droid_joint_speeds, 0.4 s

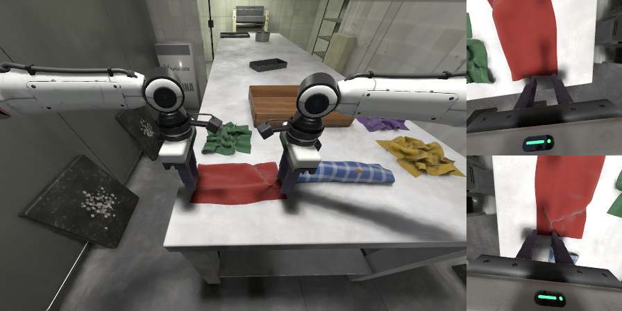R joints 103 39 -100 110 99 -85 -20, 417 -147 53, 0 -1 -100, 100 0 0, 40. L joints 106 33 -102 107 102 -83 -19, 424 119 60, 0 0 -100, -100 -1 0, 41. Torso joints 397. Base. Head 0 45. Camera 151 0 429, 71 0 -71, 0 -100 0

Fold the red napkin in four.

[0.10, 0.07, 0.07, -0.02, 0.11, -0.13, -0.08, 0.72, 0.16, 0.12, 0.04, -0.02, 0.15, -0.13, -0.14, 0.68, 0.003, 0.000, 0.000, 0.000, 0.00, 0.00]
